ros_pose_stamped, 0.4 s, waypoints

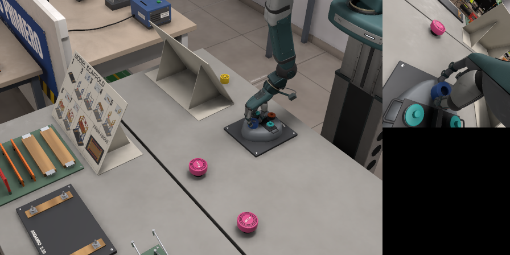R 438 -96 83, 0 0 -100, 96 -29 0, 16, tips 13 24 125, 28 65 125, 6 45 70. Base. Camera 1435 915 1269, -43 -62 -66, -82 57 0
pose: {position: {x: 0.4381, y: -0.0964, z: 0.0832}, orientation: {x: -0.804, y: -0.594, z: -0.001, w: 0.002}}
gripper: {position: 0.0161}
thumb: {thumb_x: 0.0127, thumb_y: 0.0239, thumb_z: 0.1254}
index: {index_x: 0.0276, index_y: 0.0653, index_z: 0.1250}
middle: {middle_x: 0.0063, middle_y: 0.0447, middle_z: 0.0696}
base: {forward: 0.0000, left: 0.0000, turn_left: 0.000}

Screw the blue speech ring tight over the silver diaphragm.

pose: {position: {x: 0.4376, y: -0.0991, z: 0.0830}, orientation: {x: -0.805, y: -0.594, z: 0.000, w: 0.002}}
gripper: {position: 0.0020}
thumb: {thumb_x: 0.0221, thumb_y: 0.0395, thumb_z: 0.1197}
index: {index_x: 0.0171, index_y: 0.0515, index_z: 0.1201}
middle: {middle_x: 0.0063, middle_y: 0.0447, middle_z: 0.0689}
